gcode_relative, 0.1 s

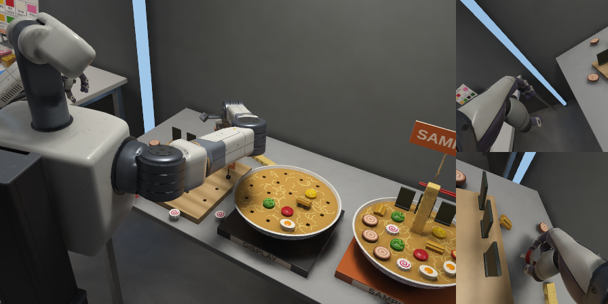R 750 -162 21, 0 -3 -100, 87 50 -2, 16, tips 16 25 124, 17 68 126, 7 44 63, -10 41 57, -21 40 52. L 579 327 228, 20 -2 -98, -97 9 -21, 47, tips 15 -16 124, 23 -77 125, 6 -78 125, -10 -40 66, -21 -39 59. Base. Camera -545 -528 888, 80 21 -56, 28 -96 3

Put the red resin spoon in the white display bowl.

T1 G91 G1 X-10.2 Y-11.0 Z13.7 A-1.0 B-0.1 C-1.1 S1.7
T1 M100 (thumb) 1.1 0.1 -0.2
T2 G91 G1 X0.0 Y0.0 Z0.0 A0.0 B0.0 C0.0 S46.6
